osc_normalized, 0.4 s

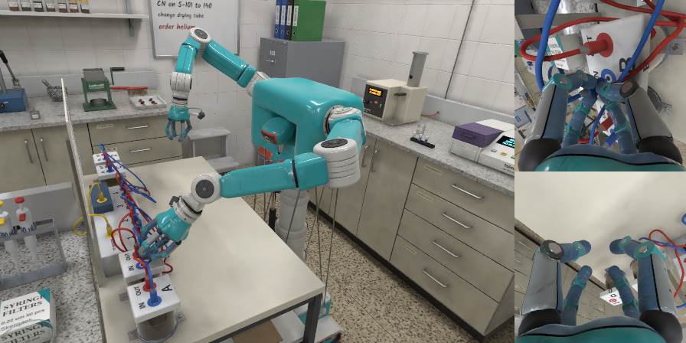R 423 -235 190, 11 -9 -99, 99 13 9, 34, tips 0 -24 123, 24 0 123, 0 24 123, -24 0 124. L 671 335 132, 68 -14 -72, -64 -58 -50, 3, tips 0 2 120, 15 0 121, 0 -14 121, -6 0 122. Base. Camera 760 979 649, -45 -78 -44, -87 49 4

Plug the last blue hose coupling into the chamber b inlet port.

[0.000, 0.000, 0.000, 0.000, 0.000, 0.000, 0.45, 0.000, 0.000, 0.000, 0.000, 0.000, 0.000, 0.000, 0.000, 0.000, 0.000, 0.000, 0.000, 0.025, 0.013, -0.062, -0.010, 0.010, -0.001, 1.00, 0.000, 0.000, 0.000, 0.000, 0.000, 0.000, 0.000, 0.000, 0.000, 0.000, 0.000, 0.000, 0.000, 0.000, 0.000]
